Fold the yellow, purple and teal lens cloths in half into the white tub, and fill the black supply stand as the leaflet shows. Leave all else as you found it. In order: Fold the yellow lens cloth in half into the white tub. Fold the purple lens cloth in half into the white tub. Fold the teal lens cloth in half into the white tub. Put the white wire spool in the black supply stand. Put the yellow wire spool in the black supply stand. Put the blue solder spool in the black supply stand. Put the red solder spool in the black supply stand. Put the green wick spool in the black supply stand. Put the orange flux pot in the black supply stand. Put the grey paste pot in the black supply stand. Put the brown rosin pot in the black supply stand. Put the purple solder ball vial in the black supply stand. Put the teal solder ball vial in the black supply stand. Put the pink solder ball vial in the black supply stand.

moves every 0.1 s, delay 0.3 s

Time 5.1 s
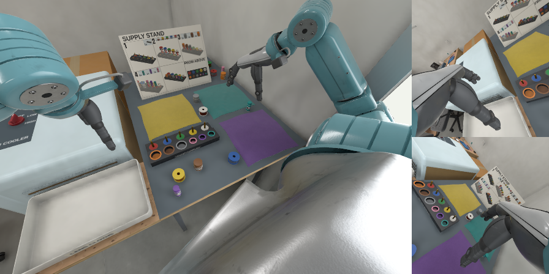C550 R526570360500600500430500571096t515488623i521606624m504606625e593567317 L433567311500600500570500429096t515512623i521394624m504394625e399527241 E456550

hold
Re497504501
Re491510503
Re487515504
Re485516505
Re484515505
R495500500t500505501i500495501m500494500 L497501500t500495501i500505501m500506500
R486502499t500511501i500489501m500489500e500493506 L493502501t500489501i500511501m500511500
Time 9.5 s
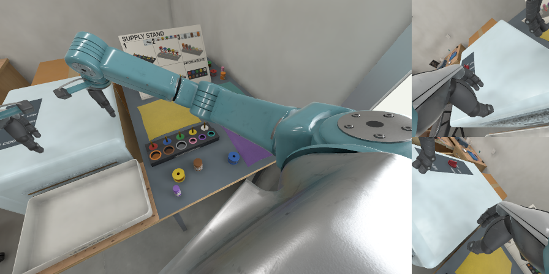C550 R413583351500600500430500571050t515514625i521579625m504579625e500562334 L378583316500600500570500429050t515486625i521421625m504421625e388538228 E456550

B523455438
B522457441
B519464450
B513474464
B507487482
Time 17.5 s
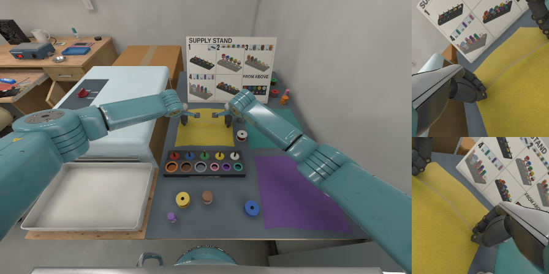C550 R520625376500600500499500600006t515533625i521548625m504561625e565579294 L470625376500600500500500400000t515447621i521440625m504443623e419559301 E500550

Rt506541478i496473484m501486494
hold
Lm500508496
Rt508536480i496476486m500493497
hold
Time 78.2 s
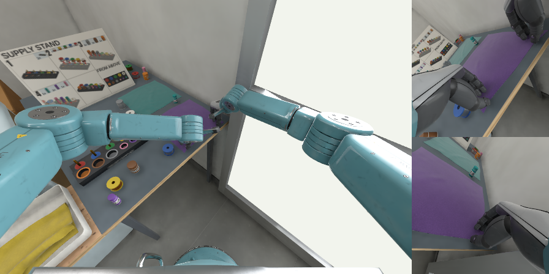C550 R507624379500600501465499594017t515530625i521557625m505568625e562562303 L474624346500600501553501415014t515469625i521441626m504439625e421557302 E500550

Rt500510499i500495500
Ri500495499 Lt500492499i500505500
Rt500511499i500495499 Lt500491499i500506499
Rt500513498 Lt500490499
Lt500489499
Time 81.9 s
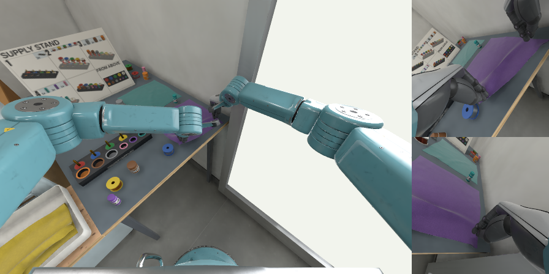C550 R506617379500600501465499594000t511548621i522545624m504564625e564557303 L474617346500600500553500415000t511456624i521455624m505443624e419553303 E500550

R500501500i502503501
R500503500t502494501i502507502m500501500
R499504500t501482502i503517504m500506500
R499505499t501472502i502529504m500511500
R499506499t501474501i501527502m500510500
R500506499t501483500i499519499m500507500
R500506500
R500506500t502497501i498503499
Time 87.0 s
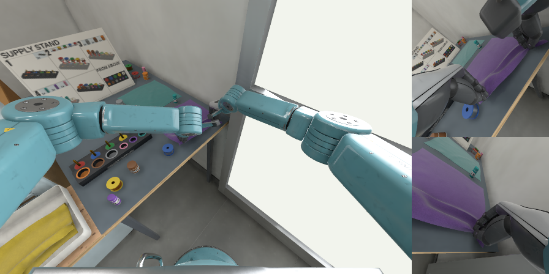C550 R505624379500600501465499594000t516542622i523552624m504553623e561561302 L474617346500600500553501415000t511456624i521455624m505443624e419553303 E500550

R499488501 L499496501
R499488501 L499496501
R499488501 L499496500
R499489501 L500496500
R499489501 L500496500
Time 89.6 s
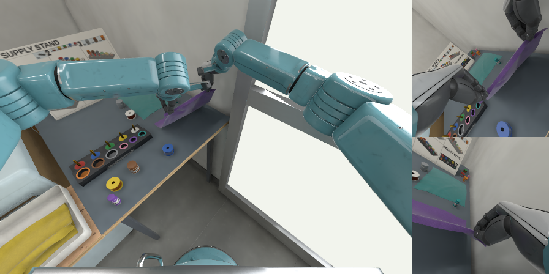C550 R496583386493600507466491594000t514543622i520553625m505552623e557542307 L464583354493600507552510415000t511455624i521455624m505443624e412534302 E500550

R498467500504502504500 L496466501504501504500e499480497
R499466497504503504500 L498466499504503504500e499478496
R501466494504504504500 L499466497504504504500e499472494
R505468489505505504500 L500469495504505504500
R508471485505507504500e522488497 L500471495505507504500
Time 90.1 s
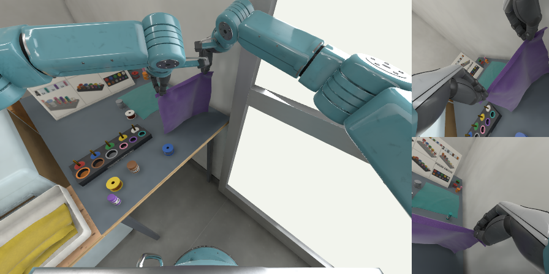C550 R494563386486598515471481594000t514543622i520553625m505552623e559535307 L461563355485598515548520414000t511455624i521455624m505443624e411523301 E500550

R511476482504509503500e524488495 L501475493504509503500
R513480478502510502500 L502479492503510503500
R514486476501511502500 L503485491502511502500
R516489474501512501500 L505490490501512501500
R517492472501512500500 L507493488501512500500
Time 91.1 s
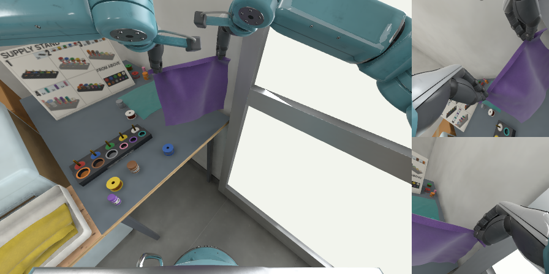C550 R508546363488594531508470595000t514543622i520553625m505552623e579527302 L466546346488595530511531406000t511455624i521455624m505443624e402512294 E500550

R516500470499512500500 L512499489500511499500
R516500470499512499500 L512499488500511500500
R516499470499512499500e505484495 L513500487500512500500
R515499470499511499500i500485493e504476493 L513500488500511500500
R513500474499510499500e503477493 L511499490500509500500e497505501
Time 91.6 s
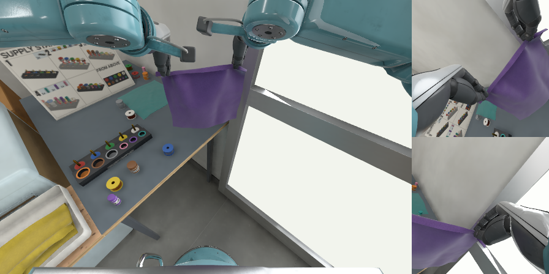C550 R517545347494594533529470591000t514543622i520553625m505552623e584524300 L472545339494594532491532406000t511455623i521455624m505443624e400512293 E500550

R510501480498508500500e502481494 L509499492499508500500e498506501
R507501486498506500500m500495498e501485495 L507501494499506499500e499503500
R505500490499504499500t503518492i497487494e500488496 L505500496500504499500
R503500494 L502500498500502500500t507479490
Rm500494497 L501500499
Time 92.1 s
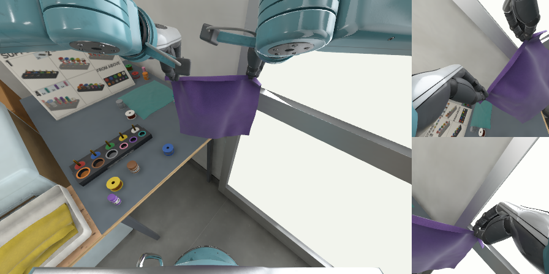C550 R523545336499594533542471586000t515545622i523551624m505553624e586514297 L478545335500595532477531408000t511451622i521457623m505444624e399514293 E500550

R500500500m500493497 Lm500506497
Li498512493
Li499510494
Ri497490495
Lt507483492i499507496m500505498
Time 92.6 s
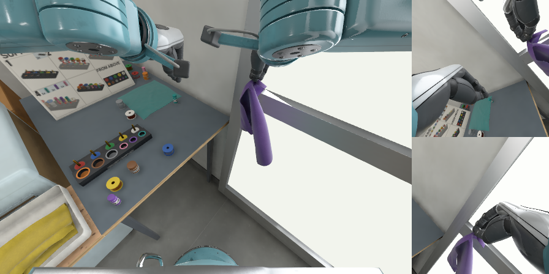C550 R524545335500595533543470585000t515549621i523548623m504554625e586512296 L478545334500595532476531408000t511451622i521457623m504443624e399514293 E500550

R499500500i497489495 Lt505491496i501503499m500502499
Lt505499499i502498501m500499500
Rt504515493 Lt504503501i503496502m500498501
Ri498487494
hold
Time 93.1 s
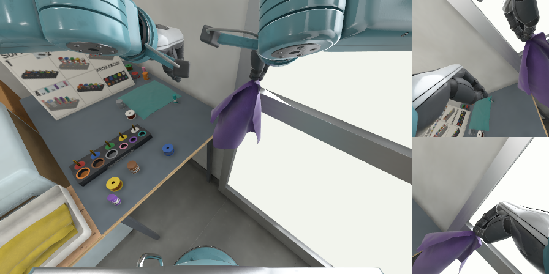C550 R524545335500595533543470585000t514549621i522550624m504554625e586512296 L478545334500595532476531408000t511451622i521455624m504441625e399514293 E500550

Rm501492496 Lt502502500m500501500
Ri495490495m500491496
Ri495492496m500491496
Ri496490495
hold
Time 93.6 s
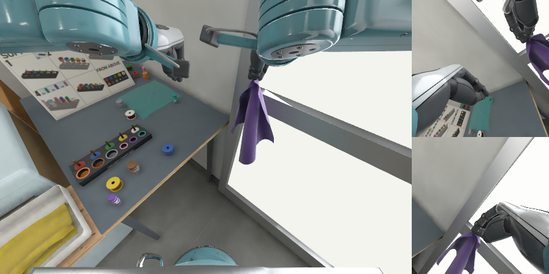C550 R524545335500595533543470585000t514550621i523547623m504554625e586512296 L478545334500595532476531408000t511452622i522454624m504441625e399514293 E500550

Li501497501
hold
hold
hold
hold
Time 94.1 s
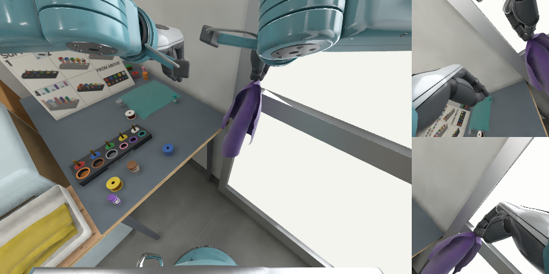C550 R524545335500595533543470585000t512550620i519547623m503554625e586512296 L478545334500595532476531408000t511453621i523453624m504441625e399514293 E500550

Li501498501
hold
hold
hold
hold
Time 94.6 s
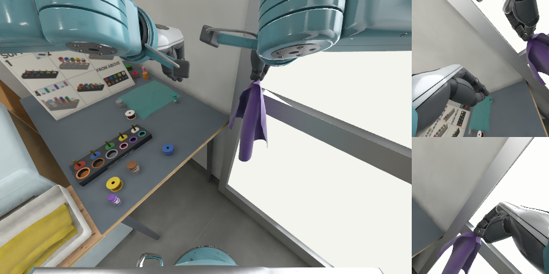C550 R524545335500595533543470585000t512550620i519547623m503554625e586512296 L478545334500595532476531408000t511453622i524452625m504441625e399514293 E500550

hold
hold
hold
hold
hold
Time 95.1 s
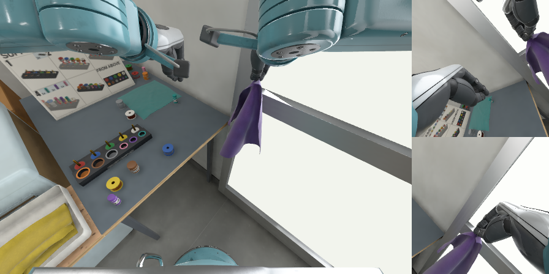C550 R524545335500595533543470585000t512550620i519547623m503554625e586512296 L478545334500595532476531408000t512453622i524452625m504441625e399514293 E500550

hold
hold
Li499500500
hold
hold
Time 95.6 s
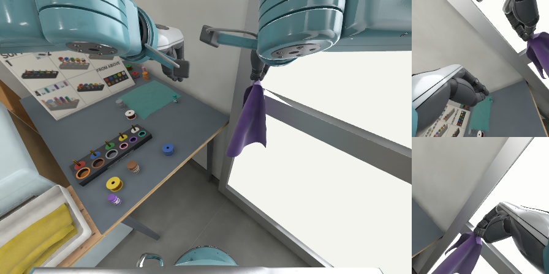C550 R524545335500595533543470585000t512550620i519547623m503554625e586512296 L478545334500595532476531408000t512453622i524452625m504441625e399514293 E500550

hold
hold
hold
hold
hold
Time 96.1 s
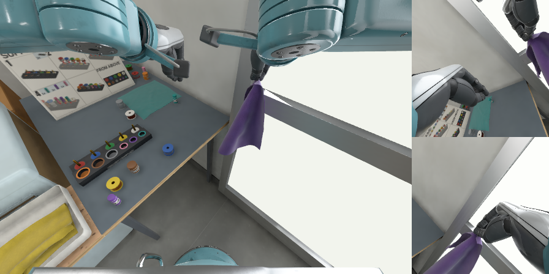C550 R524545335500595533543470585000t512550620i519547623m503554625e586512296 L478545334500595532476531408000t511453622i523452625m504441625e399514293 E500550

hold
Li501500500
hold
hold
hold
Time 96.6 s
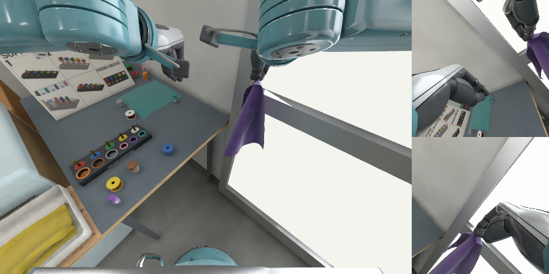C550 R524545335500595533543470585000t512550620i519547623m503554625e586512296 L478545334500595532476531408000t511453622i523452625m504441625e399514293 E500550

hold
hold
hold
hold
Li499500500
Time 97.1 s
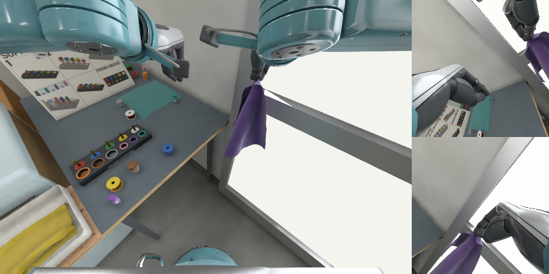C550 R524545335500595533543470585000t512550620i519547623m503554625e586512296 L478545334500595532476531408000t512453622i524452625m504441625e399514293 E500550

hold
hold
hold
hold
hold
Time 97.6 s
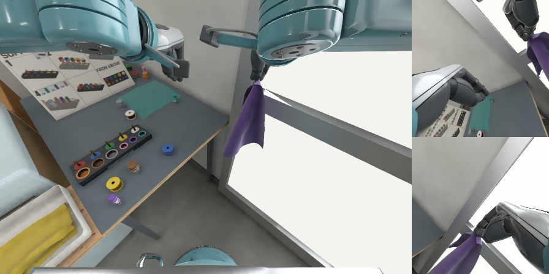C550 R524545335500595533543470585000t512550620i519547623m503554625e586512296 L478545334500595532476531408000t511454622i523452625m504441625e399514293 E500550

hold
hold
hold
hold
hold
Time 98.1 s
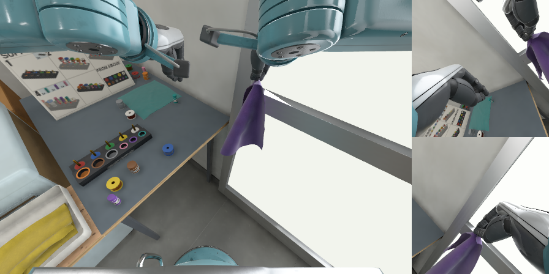C550 R524545335500595533543470585000t512550620i519547623m503554625e586512296 L478545334500595532476531408000t511454622i523452625m504441625e399514293 E500550

hold
hold
hold
R497499503 L496500499i501499500
R494499506500499500500e495492499 L491500497t501508502i501493502m500495500
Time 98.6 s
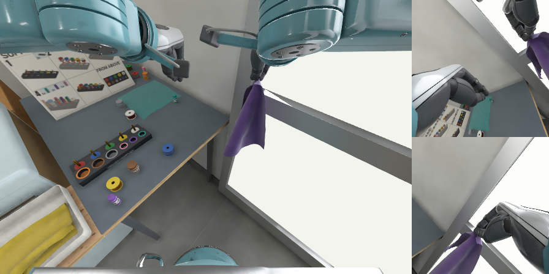C550 R524545335500595533543470585000t512550620i519547623m503554625e586512296 L478545334500595532476531408000t511454622i523452625m504441625e399514293 E500550

R490498509e493487498 L485501496t501523503i503480504m500485501
R488497511500498500500e490486498 L482500495t501532502i503465503m500478500
R487497513499497499500e490486498 L481501495499500499500t501529500i500470500
R487496514e489490500 L481500496t501518499i499480499m500489499
R486496514500497500500 L480501496i498488497
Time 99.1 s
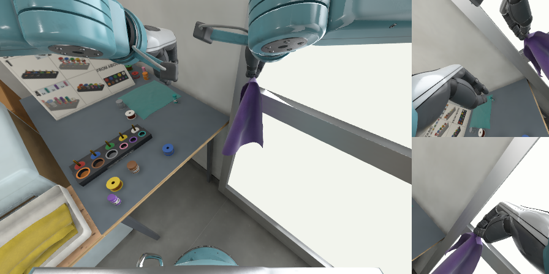C550 R519544339500595532541471587000t512550620i519547623m503554625e583508296 L472545332500595532476531408034t512477625i525431629m504424626e393515290 E500550

R486498514500497500500 L480502497t501503500i498496498
R486498514500497499500 L481502497499500500500i498499498
R486498514500497499500 L481502497t501500501
R487498514500497499500 L482502497499500499500
R487498514500496499500 L482502498t501500500
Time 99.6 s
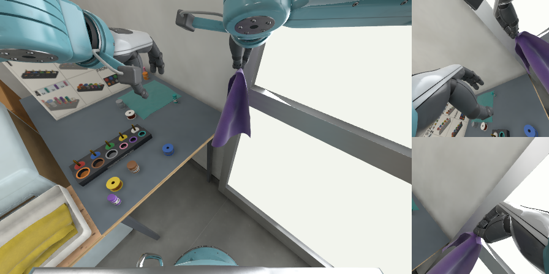C550 R512543346500595531536471589000t512550620i519547623m503554625e576506297 L462546331501595531476531408058t513490624i522417626m504417625e384518282 E500550

R486497514500496500500 L482502499t501500500i499500500
R486497514501496500500 L483502499
R487498514501497499500 L484503500499499499500
R487499514500497499500 L484503501
R486499515500496499500 L484503501
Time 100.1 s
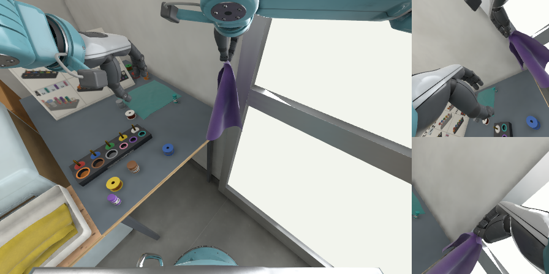C550 R505541353499595531530471591000t512550620i519547623m503554625e570506299 L453547329502595531476530408058t515490624i521417626m504417625e376522274 E500550

R486499515500495500500 L484503501
R486499514500496500500 L485503502500501499500
R487498514500496499500 L485504502
R486498514500495499500 L485505502499500499500
R486499514501495499500 L485505502
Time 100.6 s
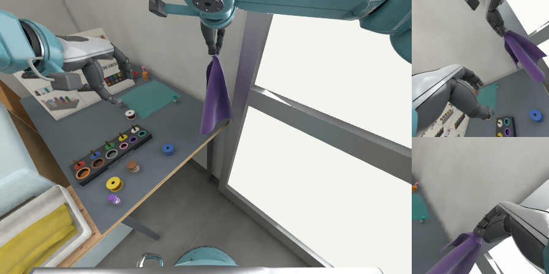C550 R497541362499595530523471593000t512550620i519547623m503554625e563508301 L444549330503595530477530407058t515490624i521417626m504417625e370525267 E500550

R487500514501495499500 L485505503500500499500
R487499514500495500500 L486506503
R487499514500495500500 L487506503500500499500
R488499513500495499500 L488506503500500499500
R490499511500496499500 L489505503500501499500
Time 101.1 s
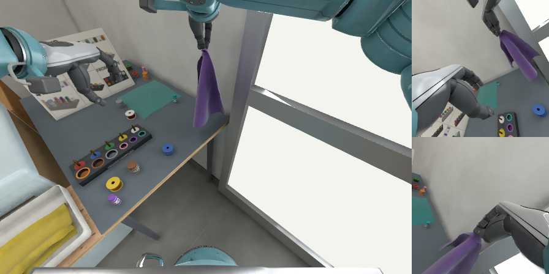C550 R490540369497595530513471595000t512550620i519547623m503554625e556510302 L436552331505596529477529407058t515490624i521417626m504417625e366529259 E500550

R491500509500497500500 L491504503
R493500507501497500500 L493504503
R494500506501497500500 L495503502500500499500
R496499506 L496503501
R496499504500498500500 L496502501
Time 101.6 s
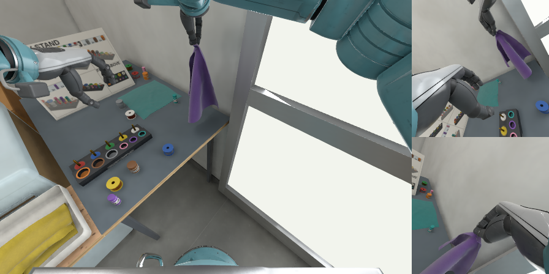C550 R485540374497595530507471595000t512550620i519547623m503553625e550511302 L431554333506595529477530407058t515490624i521417626m504417625e364531255 E500550

R497500503 L497502501
R498500502 L499501501
R499500501
hold
hold
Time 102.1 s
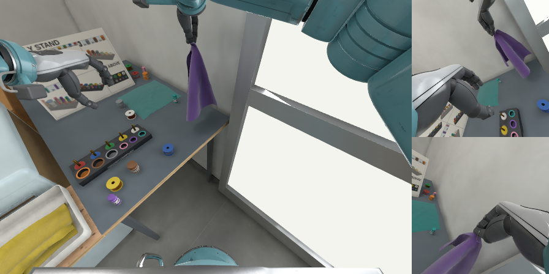C550 R483540376496595530504470595000t512550620i519547623m503553625e548512302 L430555333507595529477530407058t515490624i521417626m504417625e363532253 E500550

hold
hold
R501500500
hold
hold
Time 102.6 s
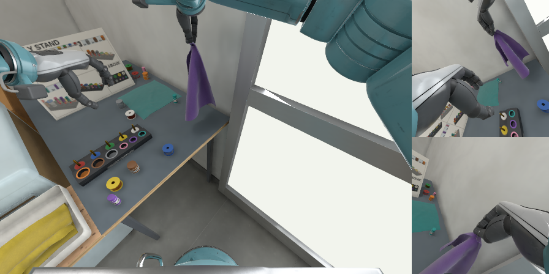C550 R483540376496595530504470595000t512550620i519547623m503553625e547512302 L430555333507595529477530407058t515490624i521417626m504417625e363532253 E500550

hold
hold
hold
hold
hold
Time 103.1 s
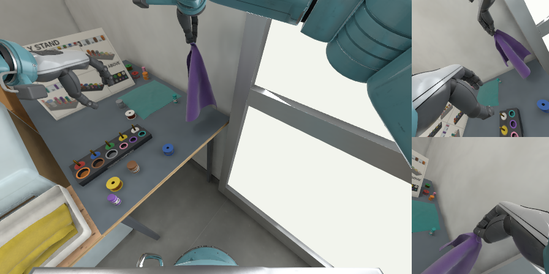C550 R483540376496595530504470595000t512550620i519547623m503553625e548512302 L430555333507595529477530407058t515490624i521417626m504417625e364532253 E500550

hold
hold
hold
hold
hold
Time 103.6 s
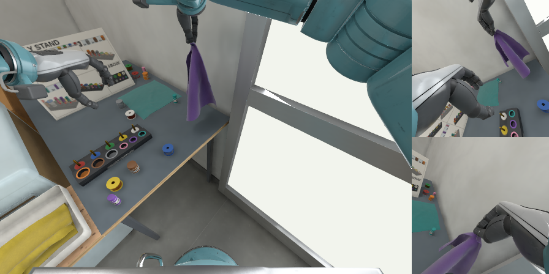C550 R483540376496595530504470595000t512550620i519547623m503553625e548512302 L430555333507595529477530407058t515490624i521417626m504417625e364532253 E500550

L502502504498499497500t500497500i500503500m500503500
L505504509496498494500t500495500i500508500m500505500
L509507514495497491500t500495500i500510500e504497512
L511509518494496488500t500495500i500505500m500505500
L512509519494496487500t500496500i500504500m500505500
L512511518494496487500t500496500m500505500
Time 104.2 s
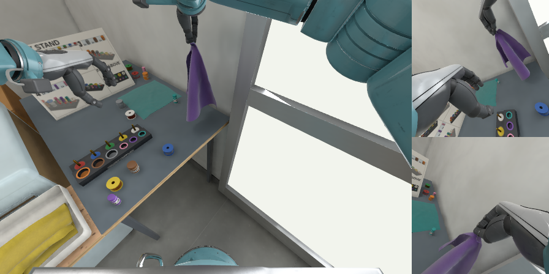C550 R483540376496595530504470595000t512550620i519547623m503553625e548512302 L432557337514596525482527405049t515486624i521423626m504421625e365531257 E500550

L512510518495495486500t500496500m500503500
L512510518496494486500t500498500i500502500m500501500
L512511518496494486500t501493499i500505499m500502500
L512512518496495487500t500499500i500501500m500501500
L512512517497495487500i500498500m500500501
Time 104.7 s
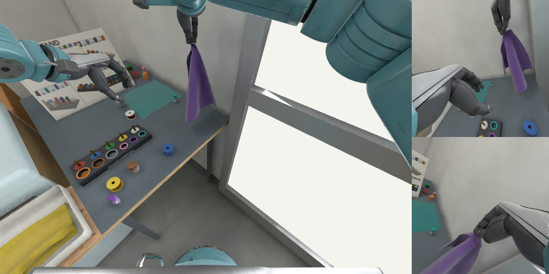C550 R483540376496595530504470595000t512550620i519547623m503553625e548512302 L439562346536592517496519402038t515481624i521427626m504427625e368533265 E500550

L513512517497494486500m500499500
L513512517498493486500
L513513517498493486500
Rt506515493 L512513515499494486500e506509509
L511512514499493486500
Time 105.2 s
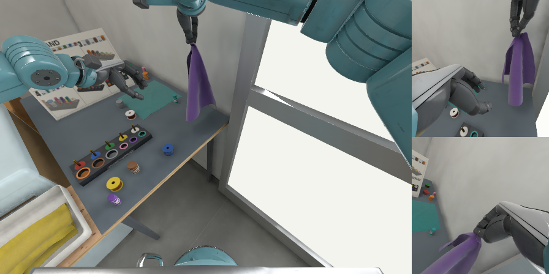C550 R483540376496595530504470595000t512550620i519547623m503553625e548512302 L447568356556581516511512401037t515479624i521427625m504427625e372538271 E500550

L510511512500492487500
L509511510501492487500
L509512509501492487500
Ri500489495 L509512509502492487500
L510512510502492487500
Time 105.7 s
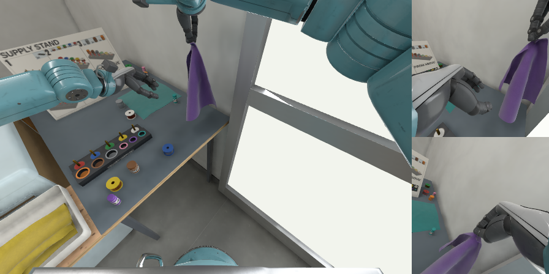C550 R483540376496595530504470595000t512550621i519548623m503553625e548512302 L454574364573563525527506404038t515479624i521427625m504427625e375544275 E500550

L510513511502492487500
L513514513502492488500
L515514515502493490500
L516513516501495494500
L517511517500498497500
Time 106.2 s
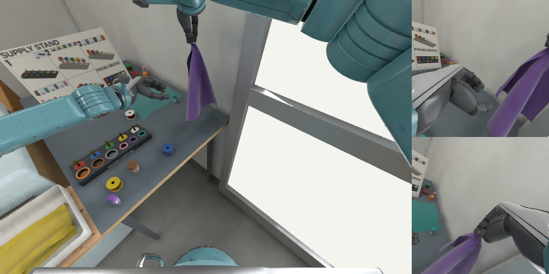C550 R483540376496595530504470595000t511550621i518547623m502554625e548512302 L460580370581545538541501409038t515479624i521427625m504427625e380559277 E500550

L515509515
L512507513
L509504509
L507502506
L504501503
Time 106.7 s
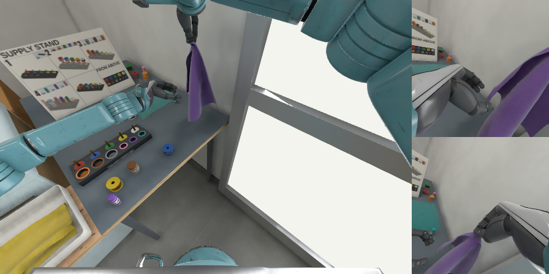C550 R483540376496595530504470595000t511550621i518547623m502554625e548512302 L468585378582541540544500410038t515479624i521427625m504427625e390566283 E500550

hold
hold
L500500500
hold
hold
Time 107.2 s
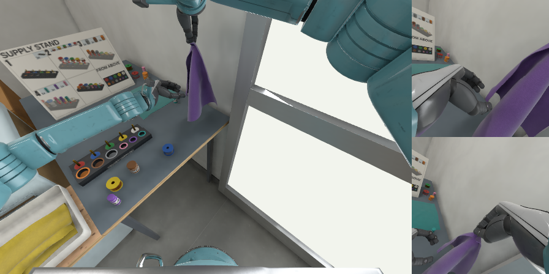C550 R483540376496595530504470595000t511550621i518547623m502554625e548512302 L469585380582541540544500410038t515479624i521427625m504427625e392567285 E500550

hold
hold
hold
hold
hold
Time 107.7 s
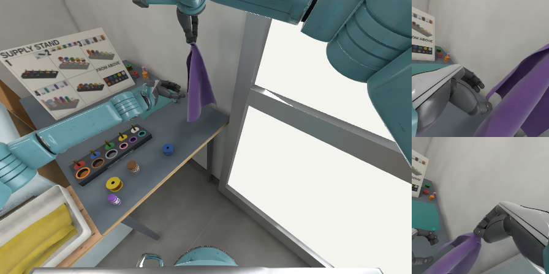C550 R483540376496595530504470595000t511550621i518547623m502554625e548512302 L469586380582541540544500410038t515479624i521427625m504427625e392567285 E500550

hold
hold
hold
hold
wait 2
L502500503e503497503
